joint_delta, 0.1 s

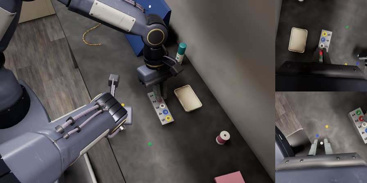R joints -17 15 1 127 -5 29 135, 364 -68 35, 16 36 -92, 91 -42 0, 19. L joints -34 48 -14 78 15 53 111, 524 -66 46, 3 -37 -93, -100 -9 0, 9. Torso joints 385. Camera 276 -380 721, 24 46 -86, 91 -41 4

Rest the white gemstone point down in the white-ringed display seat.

R502509499502500489497500 L502504501500501496498499
